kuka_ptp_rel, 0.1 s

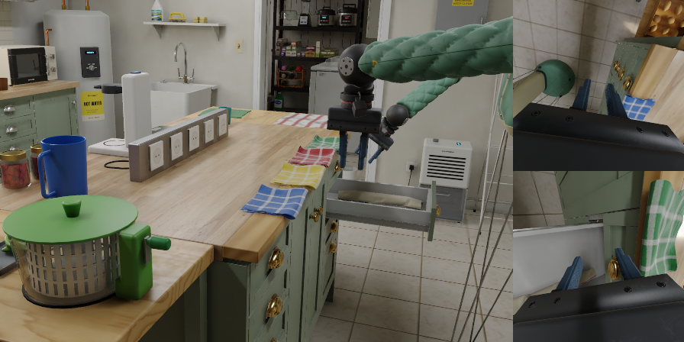R joints 51 75 -91 122 24 -43 -27, 608 -398 884, 55 10 -83, 81 18 56, 60. L joints 74 95 -86 124 85 -80 -60, 509 574 1110, 0 0 -100, 100 0 0, 28. Torso joints 856. Base. Camera 348 1647 1400, 32 -90 -28, -94 -34 2

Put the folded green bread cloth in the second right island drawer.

R: PTP_REL {A1 -1.75, A2 -0.03, A3 1.18, A4 0.20, A5 -5.64, A6 0.22, A7 4.93}
